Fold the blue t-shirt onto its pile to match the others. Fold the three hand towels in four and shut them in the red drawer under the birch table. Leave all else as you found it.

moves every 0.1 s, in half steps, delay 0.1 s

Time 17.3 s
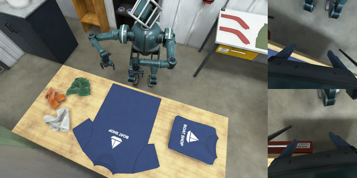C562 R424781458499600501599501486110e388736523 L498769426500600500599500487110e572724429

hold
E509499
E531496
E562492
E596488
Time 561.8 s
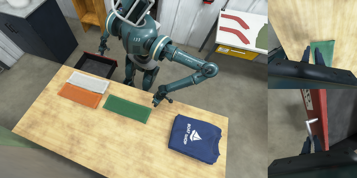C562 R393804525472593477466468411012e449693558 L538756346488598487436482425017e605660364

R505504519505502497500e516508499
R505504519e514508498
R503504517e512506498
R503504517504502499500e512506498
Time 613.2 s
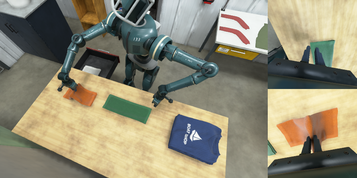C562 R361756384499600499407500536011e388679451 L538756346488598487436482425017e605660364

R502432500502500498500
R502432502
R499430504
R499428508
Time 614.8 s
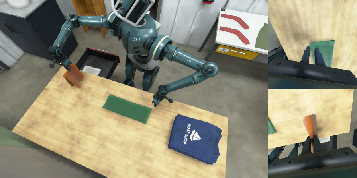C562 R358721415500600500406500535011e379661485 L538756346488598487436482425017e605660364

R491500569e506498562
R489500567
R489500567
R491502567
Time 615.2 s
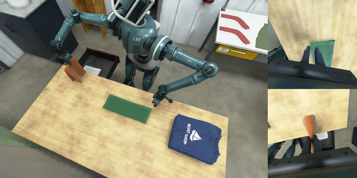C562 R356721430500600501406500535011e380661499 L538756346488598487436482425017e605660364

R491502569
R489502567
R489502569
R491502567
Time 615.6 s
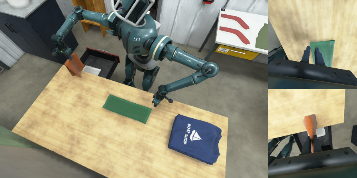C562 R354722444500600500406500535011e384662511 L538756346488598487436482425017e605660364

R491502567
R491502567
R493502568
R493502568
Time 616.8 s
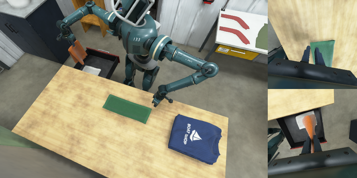C562 R349724488500600500406500535011e402669540 L538756346488598487436482425017e605660364

R499508569e536516530
R501510567e532512525
R503514571
R505518572
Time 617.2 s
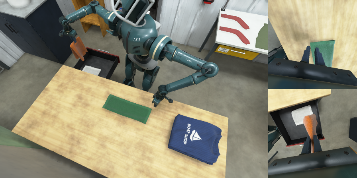C562 R349727503500600500407500535011e409671546 L538756346488598487436482425017e605660364

R505520570
R504526561502500500500
R504532551
R502538537e517508509
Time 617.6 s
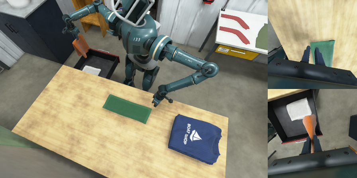C562 R350732517500600501407500535011e416672551 L538756346488598487436482425017e605660364

R502542527e508512503
R501538516
R500528510
R501514504
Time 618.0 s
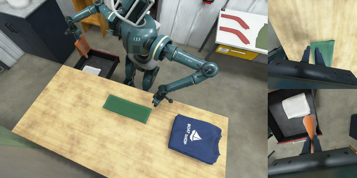C562 R351740522500600501407500536011e418674552 L537756346488598487436482425017e605660364

hold
hold
hold
hold
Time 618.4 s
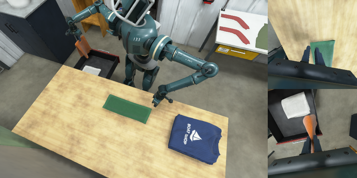C562 R351741522500600501407500536011e418674552 L538756346488598487436482425017e605660364

hold
hold
hold
hold
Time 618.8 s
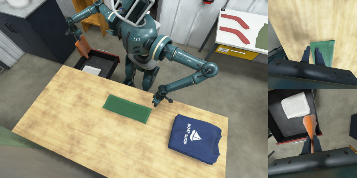C562 R351741522500600501407500536011e418674552 L538756346488598487436482425017e605660364

hold
hold
hold
hold
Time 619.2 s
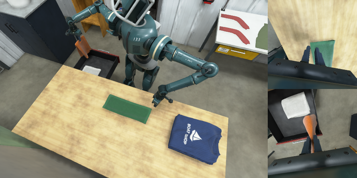C562 R351741522500600501407500536011e418674552 L538756346488598487436482425017e605660364

hold
hold
hold
hold
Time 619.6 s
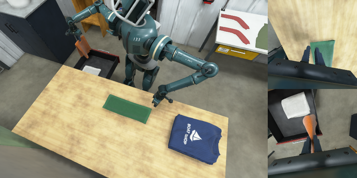C562 R351741522500600501407500536011e418674552 L538756346488598487436482425017e605660364

hold
hold
hold
hold
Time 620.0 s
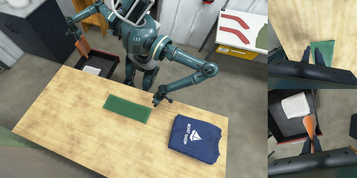C562 R351741522500600501407500536011e418674552 L538756346488598487436482425017e605660364

hold
hold
hold
R500506500
R500514500
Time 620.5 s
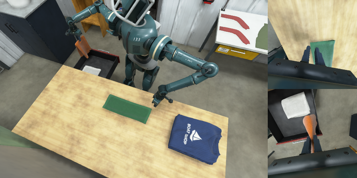C562 R351741522500600501407500536011e418674552 L538756346488598487436482425017e605660364

R500524500498500500500
R498532502
R498538502
R498542502
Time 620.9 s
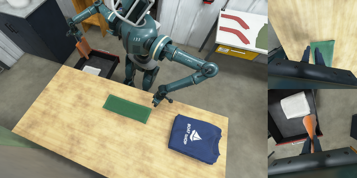C562 R351746522500600500407500536011e417674551 L538756346488598487436482425017e605660364

R495542503
R495544505e489504492
R493544505e485508490
R489544504
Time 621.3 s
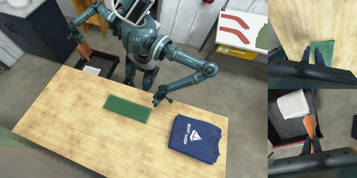C562 R350755523500600500407500536011e414674550 L538756346488598487436482425017e605660364

R487544506
R489542508e469486479
R491540507e467480477
R497540504502498502500e469486477
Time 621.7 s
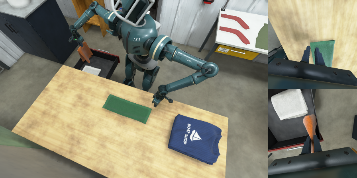C562 R347764524500600500407500536011e409673546 L537756346488598487436482425017e605660364

R508538499505498507500e482488487
R519534493507500509500e493486495
R531530487509500509500e494488497
R533526485507500509500e496490499
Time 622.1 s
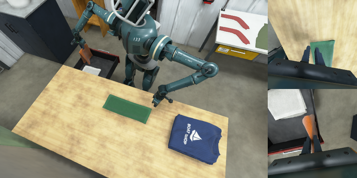C562 R348773524496600503407495535011e404670542 L537756346488598487436482425017e605660364

R532526487507498509500e492490497
R532526487507498507500e491492494
R533526485507500507500e489494492
R531528487507500507500e486498488
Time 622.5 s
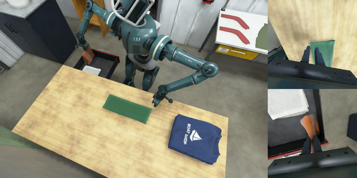C562 R355778521490599509407487534011e403668541 L538756346488598487436482425017e605660364

R528528488507498509500e482502485
R530530489507498509500
R530530489507500507500
R528530488507500507500
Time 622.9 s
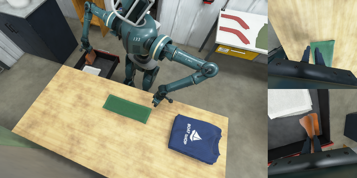C562 R361785519483598515408479533011e400668538 L538756346488598487436482425017e605660364

R530530489509500508500
R530530489509500508500
R528530488507498507500e484522475
R528530490507498509500e488528476
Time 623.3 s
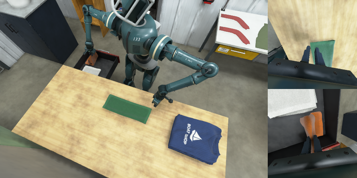C562 R367791516478595520409472531011e396671533 L538756346488598487436482425017e605660364

R530528491509500509500e489532478
R532526489509500508500e488530476
R532524487507498507500e488526476
R534522487505498507500
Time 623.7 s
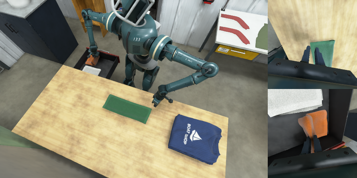C562 R373797514471592526411465528011e393677528 L538756346488598487436482425017e605660364

R534520487505498507500
R536518488507498505500
R536520488507500505500
R534522487507500505500
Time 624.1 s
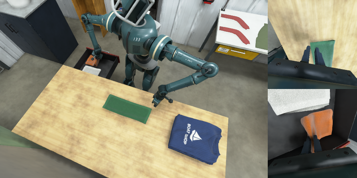C562 R380802511466590529412459525011e391683523 L538756346488598487436482425017e605660364

R532524487505498505500
R530526489503498505500
R530530489503498505500
R528532488505500505500
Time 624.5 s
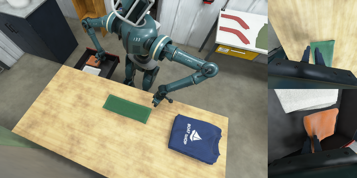C562 R387807508463587532414455523011e390691517 L538756346488598487436482425017e605660364

R524530490
R519526493504500503500
R513520494e502522478
R509514497
